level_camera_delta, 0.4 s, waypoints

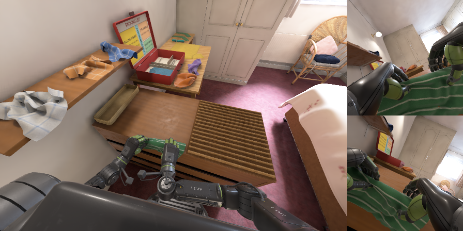R -40 593 272, -13 79 60, 25 -57 79, 49, tips 15 15 124, 21 79 125, 4 79 125, -13 76 122, -27 77 109. L -148 580 302, 53 55 64, -18 81 -55, 0, tips 16 -38 124, 22 -58 125, 4 -49 125, -13 -50 122, -28 -53 110. Base. Head 12 50. Camera 1309, 0 77 64, 100 0 0

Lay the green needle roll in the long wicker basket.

R500499500490500504491t500504500i500495500m500494500r500498500l500500500 L500500500500500499499t503475489i499513495m501505497r500501500l500502500 B500500500 E499500
